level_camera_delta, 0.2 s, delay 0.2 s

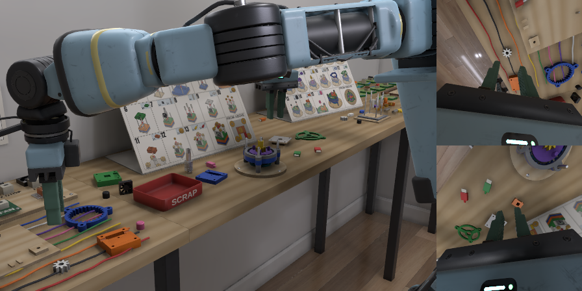R 159 312 1272, 0 100 0, -92 0 -39, 21. L -261 324 679, -1 100 0, -21 -1 98, 36. Base. Camera 429, 0 30 95, 100 0 0

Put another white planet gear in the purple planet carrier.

R500500500500500500500 L499541502 B500500500
